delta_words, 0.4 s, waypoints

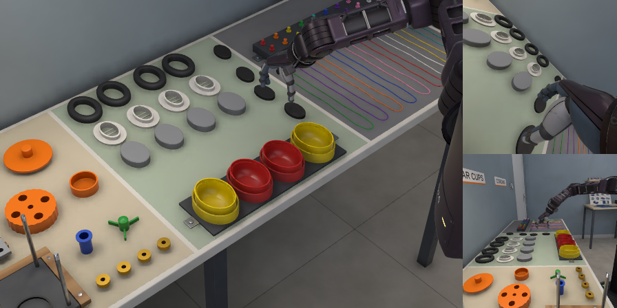R 96 990 1307, 0 100 0, -67 0 74, 67, tips 12 0 105, 20 80 105, 5 79 106, -8 34 55, -18 33 49. Base. Camera 1061, -1 67 74, 100 1 0

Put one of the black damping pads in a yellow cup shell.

R left 57 down 14 away 127 cw 12 open 1t500500500i500500500m500500500r500500500l500500502 B500500500
